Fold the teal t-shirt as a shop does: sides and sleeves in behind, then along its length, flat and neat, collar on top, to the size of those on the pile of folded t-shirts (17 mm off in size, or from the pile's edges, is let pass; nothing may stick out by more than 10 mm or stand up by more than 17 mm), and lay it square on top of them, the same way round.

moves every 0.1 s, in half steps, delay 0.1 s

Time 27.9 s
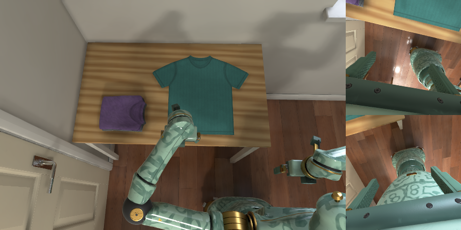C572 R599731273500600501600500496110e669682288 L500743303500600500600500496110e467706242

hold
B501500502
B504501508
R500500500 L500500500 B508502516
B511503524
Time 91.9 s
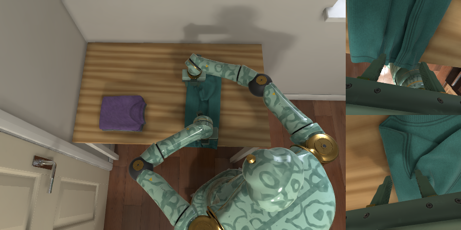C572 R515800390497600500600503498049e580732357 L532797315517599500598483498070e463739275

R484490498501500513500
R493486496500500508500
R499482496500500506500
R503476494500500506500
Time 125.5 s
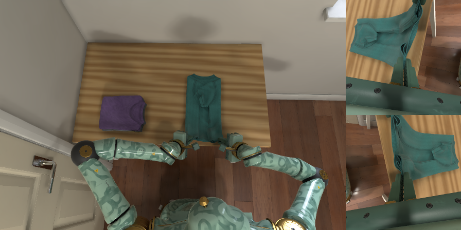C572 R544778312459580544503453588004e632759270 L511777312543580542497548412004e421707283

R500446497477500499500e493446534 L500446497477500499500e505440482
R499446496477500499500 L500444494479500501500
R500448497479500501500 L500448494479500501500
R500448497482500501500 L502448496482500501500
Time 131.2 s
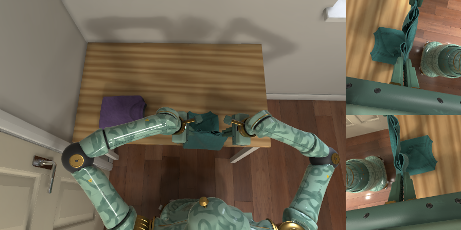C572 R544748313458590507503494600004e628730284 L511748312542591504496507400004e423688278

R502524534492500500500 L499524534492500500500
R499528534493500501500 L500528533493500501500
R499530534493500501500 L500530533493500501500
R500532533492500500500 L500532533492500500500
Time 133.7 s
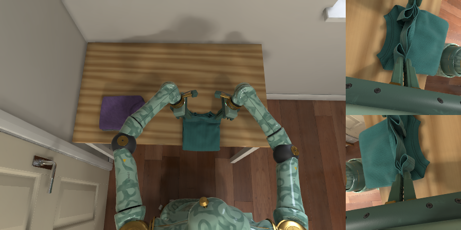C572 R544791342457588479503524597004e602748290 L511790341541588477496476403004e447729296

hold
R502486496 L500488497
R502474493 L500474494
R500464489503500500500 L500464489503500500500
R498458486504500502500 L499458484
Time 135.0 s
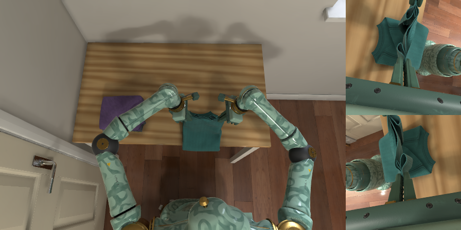C572 R543768332458590489503513599004e614741289 L511767332542590486497487401004e434716292

R499452458511500500500 L499454458511502500500
R497458456513500499500 L500456456511500500500
R499470455513500499500 L497468456513500499500
R499480455511500500500 L497480456511500498500
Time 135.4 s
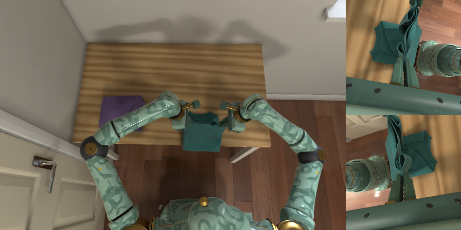C572 R543759323458591498504504600004e621737287 L510758323542591495497496400004e427709288

R499490455508498500500 L497490453510500499500
R499496452510498499500 L499496452511502500500
R497500448511500500500 L500500448511502500500
R498502445511500500500 L498502445511500500500
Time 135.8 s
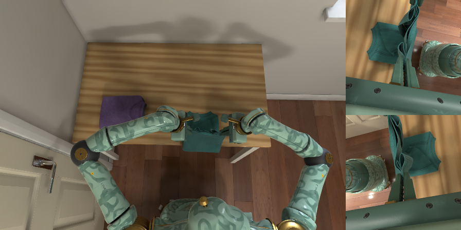C572 R543757313458591506503495600004e626736284 L510756313542591503496505400004e421707284

R499502446510500499500e515508486 L497502448511500500500
R499502452510500499500 L497502453510500499500
R498502463507500499500 L498504463507500499500
R499506473 L499506473
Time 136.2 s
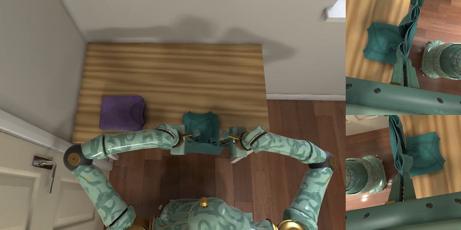C572 R542757302458590513504487599004e630737281 L510757302543590510496513401004e416706280

R500508486 L499508484
R500512492 L500512492499500501500
R499518493497498500500 L500518494496500501500
R500520494496498501500 L500520494
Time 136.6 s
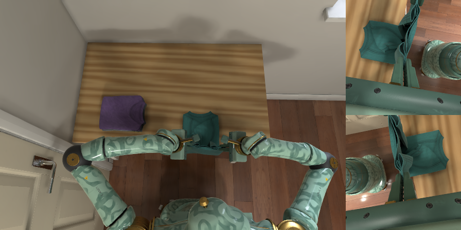C572 R542760299458590513503487599004e631738280 L510759299542590510496513401004e415706279

R500518497494500500500 L499518496494500500500
R500514497494500500500 L500516497
R500508497
hold
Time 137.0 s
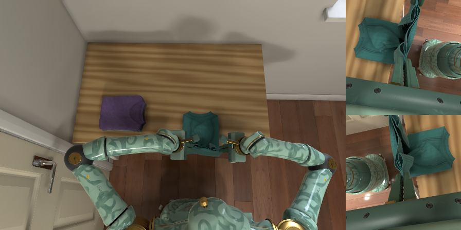C572 R542764299458590509503492600004e631741279 L509763298542590507496509400004e416709280

hold
hold
L499500499
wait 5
R500504503499500501500 L500504503497500500500
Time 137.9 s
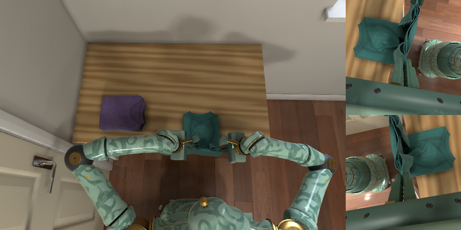C572 R542764299458590509503491600004e631741279 L509763298542590507496509400004e416709280

R500510506496500501500 L501508507494500500500
R500512511494502500500 L501512513493500501500
R500512514492500500500 L500512514493500501500
R501510518492500500500 L499510517492500500500
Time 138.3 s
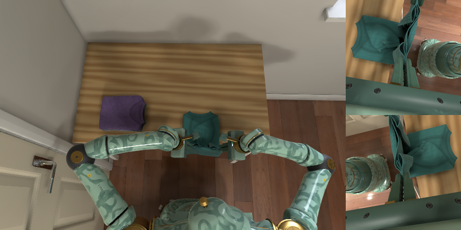C572 R542766301458590506503495600004e630742279 L510765300542591503496505400004e417710281

R501506518492500500500 L501506518492500500500
R501502521493500501500 L502502523492500500500e510496507
R501498524493500501500 L501498524492500500500e514496509
R502498528492500500500 L501496527493500501500
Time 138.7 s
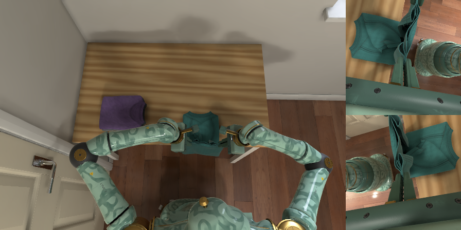C572 R542767305457590500503502600004e629743280 L510767305542591497496498400004e418711283

R502496531492500500500 L502496531493500501500
R500496533492502500500 L502496534492500500500
R502496534493500501500 L502496534493500498500
R500496533493500501500 L502496531493500498500
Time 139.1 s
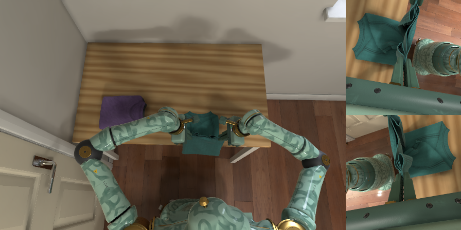C572 R543766312457590494503508600004e626742282 L510766312542590491496492400004e422712285

R500498533494500500500 L502498531493500501500
R502502531494500500500 L502500531493500501500
R500504530494500500500 L500504530493500501500
R500508530494502500500 L500508530494498500500
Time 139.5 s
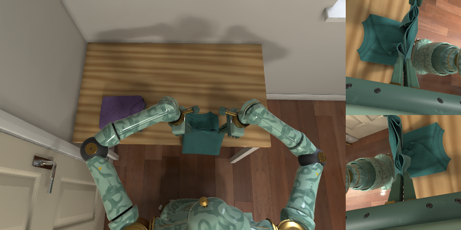C572 R543767319457590489503513599004e622740285 L510766319542590486496486401004e426713288

R502512528493502501500 L502512528494500500500
R502516528493500501500 L501516527493500501500
R501518527494500500500 L501518527493500501500
R501520527493500498500 L501520527494500500500
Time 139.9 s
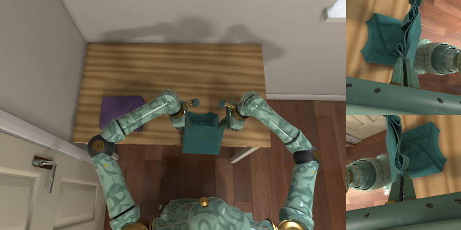C572 R543770326457589484503519598004e619741287 L510769325541589481496481402004e431715290

R501520524493500498500 L501520524494500500500
R501522524493500501500 L501522524492500500500
R501526524493500501500 L501526524492498500500
R501530524492500500500 L502530523492498500500
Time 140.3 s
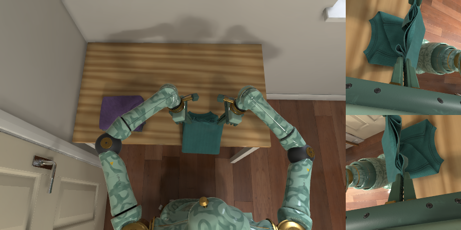C572 R543775332457588479503525597004e613742289 L511774331541588476496476403004e436719293

R501532521492500500500 L502532523492500500500
R501532521492502500500 L501532521493500501500e536534513
R502530520492502500500 L501532518491500503500e537538507
R501526516494500500500 L500528514493500501500e532534505
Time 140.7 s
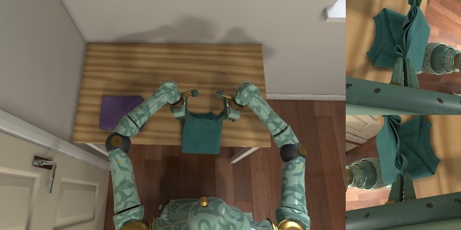C572 R544782337457586473503531595004e607743291 L511781336541586471496469405004e443725295

R500520511497500500500 L501522510494500500500e525524504
R498510504497500500500
R500502500 L500502500
hold
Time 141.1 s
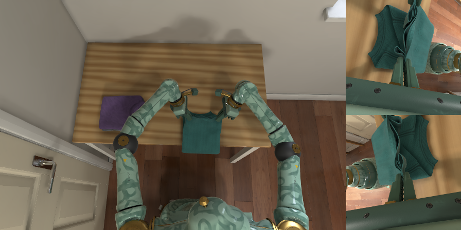C572 R543785339457585470503534594004e603744292 L511785338541585468496466406004e449730296

hold
hold
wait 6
R500506503 L500506503
R500514506 L501514507
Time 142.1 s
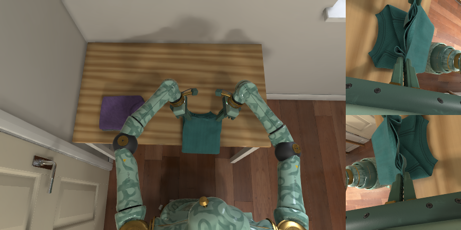C572 R544785339457585470503534594004e603744292 L511785338541585468496466406004e448730296

R500522508 L501522510e521526499
R500524511 L501524510e523528501
R500524511 L500526508
R501524510 L500526508
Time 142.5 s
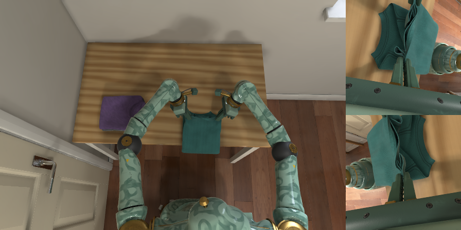C572 R544790341457585470503534594004e599745292 L511789340541585468496466406004e452734296

R500522508 L500522508
R500522506 L500520506
R500520506 L501520504
R501520504 L501520504
